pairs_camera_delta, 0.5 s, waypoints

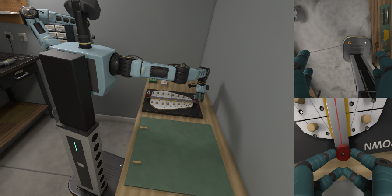R 387 14 1171, 4 84 53, 25 -53 81, 20, tips 18 -18 130, 19 19 131, -19 5 127, -19 -6 127. L -443 -331 1200, -5 84 53, 94 23 -27, 112, tips 19 66 131, 19 -66 131, -19 -66 131, -19 66 131. Base. Camera 678, 5 -84 -54

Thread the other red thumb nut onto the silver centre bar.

R: position x=-1 y=+2 z=-3 rotation rx=-0.5 ry=+8.6 rz=+5.6 grip=-15 thumb thumb_x=+0 thumb_y=+10 thumb_z=-3 index index_x=+0 index_y=-19 index_z=-7 middle middle_x=+0 middle_y=-8 middle_z=-4 ring ring_x=+0 ring_y=+8 ring_z=-4 | L: position x=+0 y=+0 z=+0 rotation rx=+0.0 ry=+0.1 rz=-0.1 | base forward=+0 left=+0 turn_left=+0.0
